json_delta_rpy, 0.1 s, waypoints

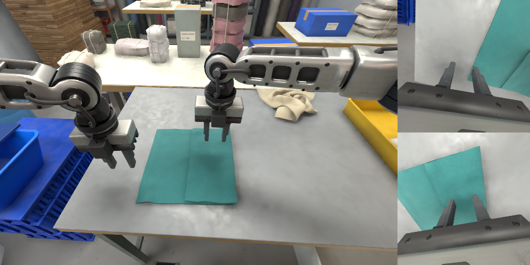R 451 -26 811, 0 0 -100, 0 -100 0, 37. L 350 205 812, 0 -1 -100, 9 -100 1, 37. Base. Head 3 46. Camera 120 4 1165, 70 4 -72, 5 -100 0

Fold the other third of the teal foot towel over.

{"right": {"position": {"x": -61.7, "y": 7.6, "z": -0.9}, "rotation": {"roll": 2.2, "pitch": -0.2, "yaw": -0.4}}, "left": {"position": {"x": 55.3, "y": 5.6, "z": -1.5}, "rotation": {"roll": -1.1, "pitch": -0.1, "yaw": -1.0}}, "base": {"forward": -0.1, "left": 0.0, "turn_left": 0.0}, "head": {"pan": -0.1, "tilt": 0.0}}
